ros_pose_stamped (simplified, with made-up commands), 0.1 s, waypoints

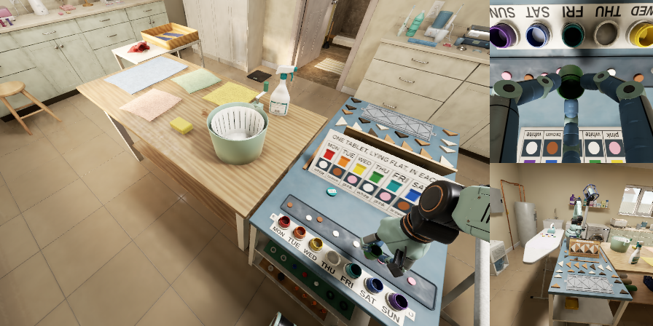R 364 55 124, 0 -1 -100, 54 84 -1, 26, tips 0 -22 145, 17 10 145, -18 10 145. Base. Camera 38 256 665, 51 38 -77, 60 -80 0
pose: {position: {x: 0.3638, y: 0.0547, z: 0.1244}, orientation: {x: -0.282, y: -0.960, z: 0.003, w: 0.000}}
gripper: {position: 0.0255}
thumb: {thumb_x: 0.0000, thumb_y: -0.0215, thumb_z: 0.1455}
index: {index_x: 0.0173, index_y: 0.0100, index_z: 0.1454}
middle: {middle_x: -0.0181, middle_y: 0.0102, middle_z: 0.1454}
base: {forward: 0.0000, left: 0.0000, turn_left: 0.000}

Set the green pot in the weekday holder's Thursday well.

pose: {position: {x: 0.3294, y: 0.1096, z: 0.0856}, orientation: {x: -0.276, y: -0.961, z: -0.001, w: 0.003}}
gripper: {position: 0.0117}
thumb: {thumb_x: 0.0000, thumb_y: -0.0061, thumb_z: 0.1380}
index: {index_x: -0.0027, index_y: -0.0010, index_z: 0.1334}
middle: {middle_x: 0.0034, middle_y: -0.0010, middle_z: 0.1329}
base: {forward: 0.0003, left: -0.0003, turn_left: -0.001}
